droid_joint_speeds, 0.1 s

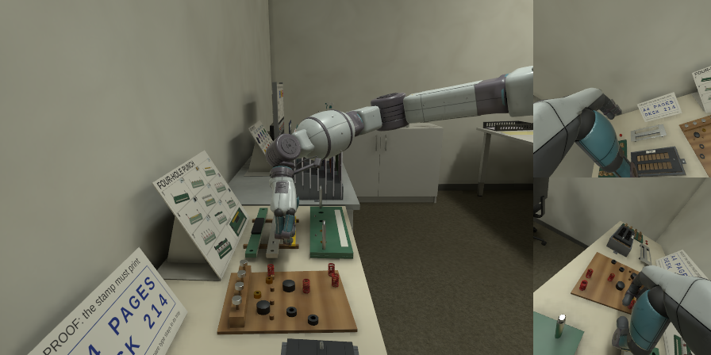R joints 100 56 -86 85 114 -57 -54, 756 -282 76, -4 2 -100, 30 95 1, 12, tips 24 35 133, 26 81 135, 9 54 92. L joints 136 41 -72 100 76 -103 61, 725 149 589, 0 0 -100, -99 -12 0, 119, tips 22 14 152, 30 -130 154, 6 -130 154. Torso joints 451. Camera 868 541 479, -7 -96 -26, -100 8 -4

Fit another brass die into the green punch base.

[0.12, -0.36, -0.04, -0.39, 0.15, -0.42, -0.66, 0.90, 0.000, 0.000, 0.000, 0.000, 0.000, 0.000, 0.000, 0.000, 0.000, 0.02, 0.00, 0.01, -0.02, 0.00, -0.01, -0.01, 0.00, 0.000, 0.000, 0.000, 0.000, 0.000, 0.000, 0.000, 0.000, 0.000, -0.008]
